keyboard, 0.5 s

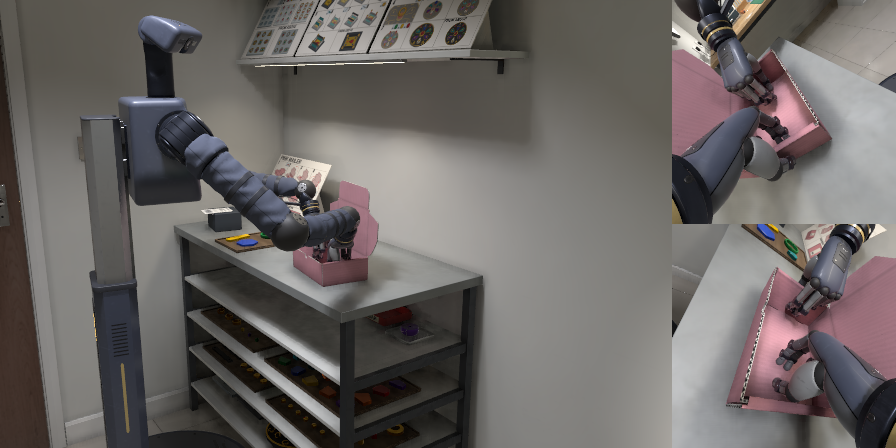R -2 589 1810, 1 100 0, -19 0 98, 19, tips 15 31 124, 24 65 125, 6 64 125, -10 40 66, -21 39 59. L -72 574 1955, -2 100 4, -46 -4 89, 19, tips 15 -28 124, 23 -62 124, 7 -63 124, -10 -44 57, -22 -41 52. Base. Camera 1457, 0 23 97, 100 0 0

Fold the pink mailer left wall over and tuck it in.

R> z2 thumb -1 -3 1 index 0 -1 0 L> a2 r2 w4 k7 l4 x17 thumb 0 -1 0 index 0 -1 1 middle 0 -1 1 ring 0 0 -1
